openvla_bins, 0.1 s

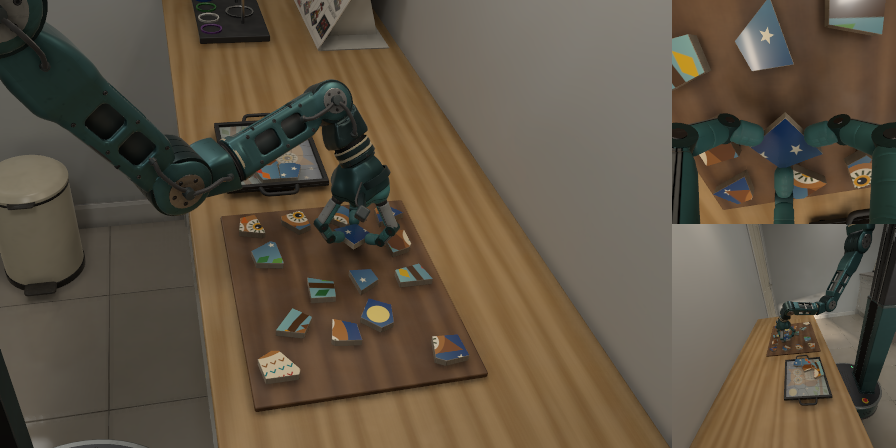R 31 21 1206, -7 77 63, -87 -36 35, 41, tips 0 -29 137, 25 14 136, -25 14 136. Base. Camera 809, 7 -78 -63

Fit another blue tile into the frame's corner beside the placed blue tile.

122 114 138 130 111 114 45 128 128 128 128 128 128 128 128 128 128 128 128
